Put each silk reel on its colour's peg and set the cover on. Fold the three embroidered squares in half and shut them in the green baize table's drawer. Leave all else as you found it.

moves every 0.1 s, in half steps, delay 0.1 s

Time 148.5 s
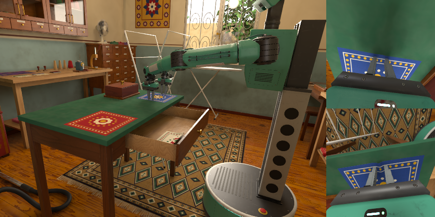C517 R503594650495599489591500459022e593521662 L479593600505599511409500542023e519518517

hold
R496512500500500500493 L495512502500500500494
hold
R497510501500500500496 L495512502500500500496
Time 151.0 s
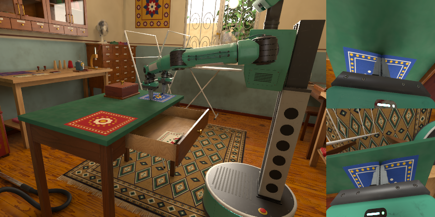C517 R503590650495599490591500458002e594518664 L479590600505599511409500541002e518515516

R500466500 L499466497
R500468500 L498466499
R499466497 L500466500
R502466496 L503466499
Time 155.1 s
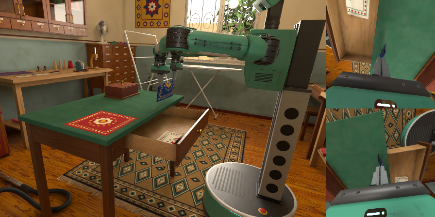C517 R521560609495599490591500458002e597504668 L497559559505599511409500541002e512494463

R515504447e487488489 L514502449
R514506449e489490490 L514504449
R514512449e489494490 L514512449
R512522453 L514522453
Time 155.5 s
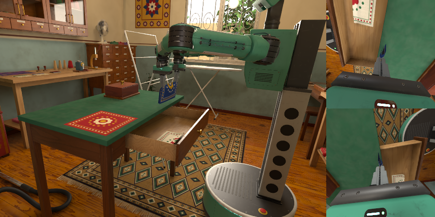C517 R525560597495599490591500458002e593503665 L500559547505599511409500541002e515493451

R511538465 L511538465
R507550477 L504550478
R503556490 L502556492
R500558500 L500558500
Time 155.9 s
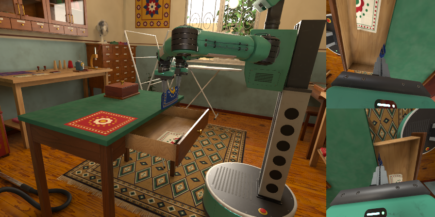C517 R527568590495599490591500459002e591508663 L503568540505599511409500541002e516498446

R499560502 L499558502
R499560502 L499560502
R499556502 L499556502
R499552502 L499550502
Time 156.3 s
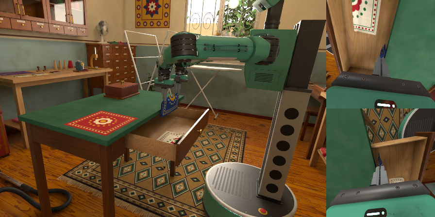C517 R527581590495599490591500459002e591514662 L503580540505599511409500541002e516504447

R499544502 L499546502e501508498
R500542500 L499542502
R503538499 L503538499
R507536499 L508534497
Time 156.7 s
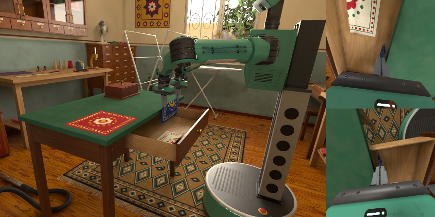C517 R528591590495599490591500459002e591519661 L503590540505599511409500541002e515507449

R513532497 L513530495
R517526493 L517526493
R522520491 L522522491
R525518490 L525518490
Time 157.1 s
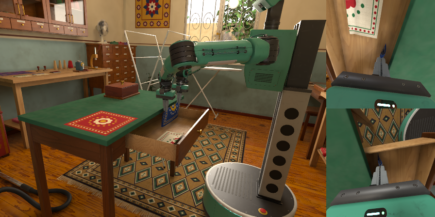C517 R531596588495599490591500459002e592522661 L507596538505599511409500541002e516510447

R525516490 L526514488
R526516488 L526514488
R528516489 L528516489
R528518489 L528518489
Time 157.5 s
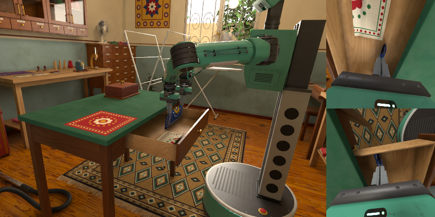C517 R537599585495599490591500459002e594524662 L513598535505599511409500541002e517511444

R528520489 L529520487
R530522488500500500500 L529520487e507496481
R530524488 L528522489
R527524491 L528524489
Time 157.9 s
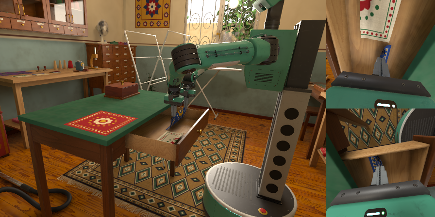C517 R544603582495599490591500459002e595527662 L520602532505599511409500541002e518512442

R525526490 L526528488
R523530489 L526530488
R523534489e503510499 L523532489
R523534489 L522532491
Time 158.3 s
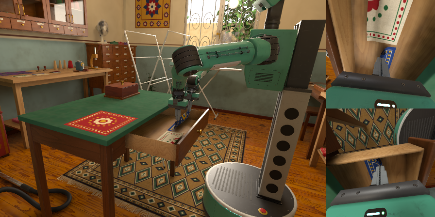C517 R550609580495599490591500458002e596530662 L526608529505599511409500541002e519515441

R522534491 L521534493
R519536494 L520536492
R516536495 L517536493
R516534495 L514534494
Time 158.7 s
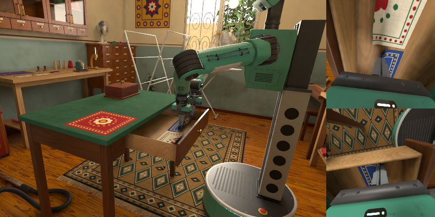C517 R555616577495599490591500459002e597534661 L531615527505599511409500541002e520519440

R513532495 L512532495
R508528497 L511528496
R505522498 L507520499
R503516499 L503514499
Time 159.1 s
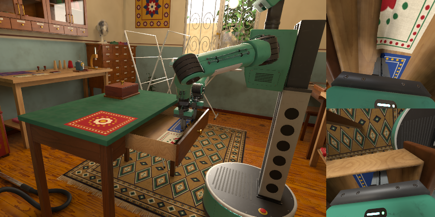C517 R558622576495599490591500458002e598538660 L534621526505599511409500541002e521523441

L500510500
hold
hold
hold
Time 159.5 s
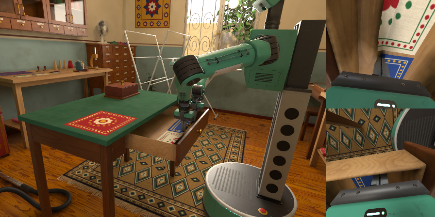C517 R558623576495599490591500458002e598538660 L534622526505599511409500541002e521523441

hold
L499502502
R501504503 L501502503
R503504504
L499502502
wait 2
R499502502500500500514 L499502502500500500514
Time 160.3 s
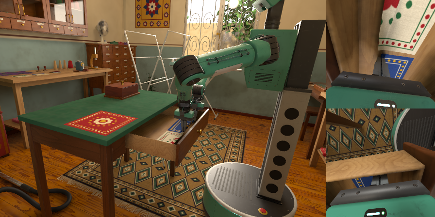C517 R559623576495599490591500459002e598538660 L534622526505599511409500541002e521523441

hold
hold
hold
R497504501500500500524 L497504501500500500524
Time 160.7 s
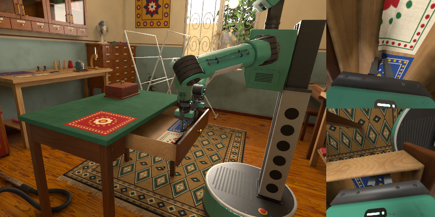C517 R559623576495599490591500459016e598538660 L534622526505599511409500541016e521523441

Le500492496
hold
hold
L499502502
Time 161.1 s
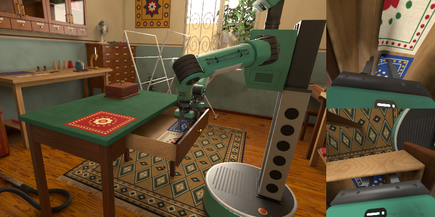C517 R559623576495599490591501459040e598539660 L534622526505599511409500541040e521522441

hold
R499502502 L499500502
R499494502 L499494502
R499484502 L497484501
R498470504 L497470501
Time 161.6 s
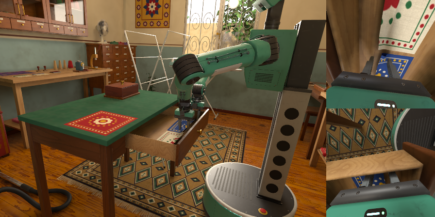C517 R559621576495599490591501459040e598537660 L534620526505599511409500541040e521521440

R498458504 L499458502
R499446502e494462513 L499446502
R500438500 L498438504
R499436502 L499436502
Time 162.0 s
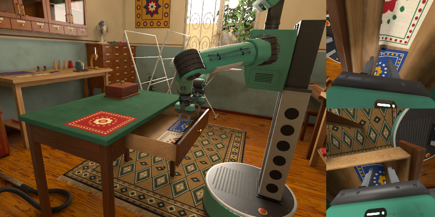C517 R559609576495599490591501458040e597530663 L534608526505599512409499541040e521516437

R496436503 L499436502e504460478
R493436505 L493436505
R488438510 L488438512
R481444520 L479442521
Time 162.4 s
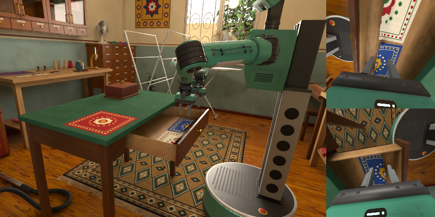C517 R558594577495599490591501458040e597522665 L533593527505599512409500541040e521508435

R471448528 L471448528
R463456535 L463456535
R459462538 L459464538
R463470535 L463470535e490476520
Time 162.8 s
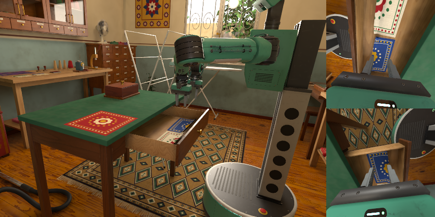C517 R550583584495599490591500459040e598516668 L526582533505599511409500541040e519504439

R468476529 L469474531
R475482523 L475482523
R480488517 L480488517
R488494510 L488494510
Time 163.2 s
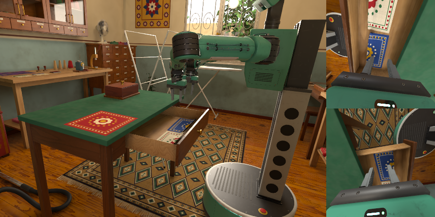C517 R545578589495599490591500459040e599512669 L520577538505599511409500541040e517501444

hold
hold
hold
B500502500
B500508500
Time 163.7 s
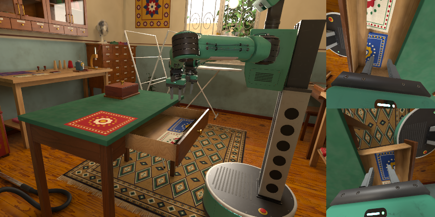C517 R544577589495599490591501459040e599512669 L520577539505599511409500541040e517501444

B500517500
B500526500
B500534500
B499541500
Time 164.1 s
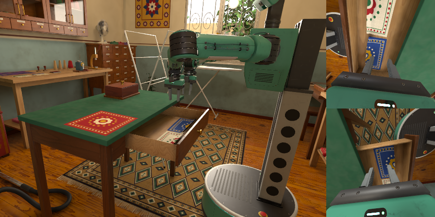C517 R540578579495599490591501459040e594512660 L516577529505599511409500541040e512501434

B499547500
B500553500
B500559501
L496504500 B499563501
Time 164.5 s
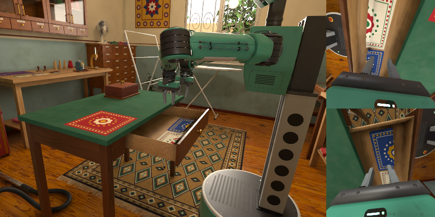C517 R530578558495599490591501459040e585512638 L506577508505599511409500541040e503501412

R496502498 B499566500
B500568500
B500568500
B499566501
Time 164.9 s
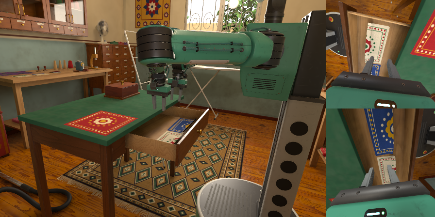C517 R518577530495599490591501459040e574512612 L494577480505599512409500541040e490500386

B499565501
B500564501
B500560500
B500555500
